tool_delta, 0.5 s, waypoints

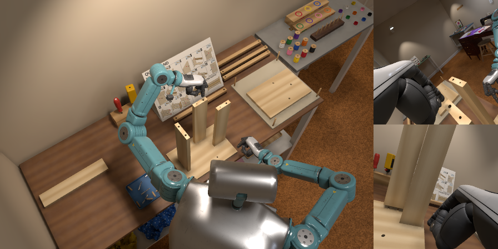R 224 1470 740, -55 79 28, -20 -45 87, 0, tips 21 44 81, 17 48 124, 6 44 74. L 41 1171 838, 35 93 -4, -90 33 -29, 0, tips 21 -44 80, 18 -47 124, 6 -43 74. Base. Camera 2397, -2 86 51, 100 2 0

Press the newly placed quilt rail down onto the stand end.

R500500500t500501500i500499500m500500500 L499505519500495503500t500500500i499498501m500500500 B500500500
